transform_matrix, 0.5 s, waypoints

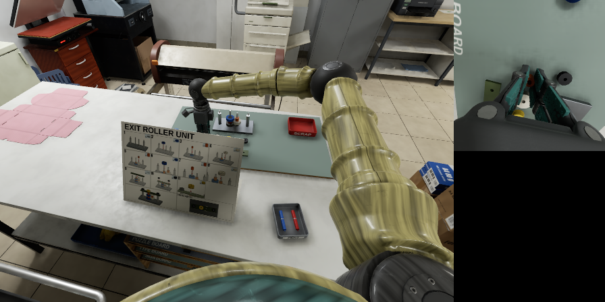R 871 -251 42, -1 0 -100, 85 -53 -1, 13. Base. Head -24 46. Camera 125 -34 719, 64 -28 -72, -41 -91 0
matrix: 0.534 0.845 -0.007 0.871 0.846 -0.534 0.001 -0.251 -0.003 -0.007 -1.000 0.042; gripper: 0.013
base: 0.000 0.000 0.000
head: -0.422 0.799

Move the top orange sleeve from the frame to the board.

matrix: 0.533 0.846 -0.001 0.870 0.846 -0.533 -0.001 -0.251 -0.001 -0.001 -1.000 0.029; gripper: 0.000
head: -0.420 0.798
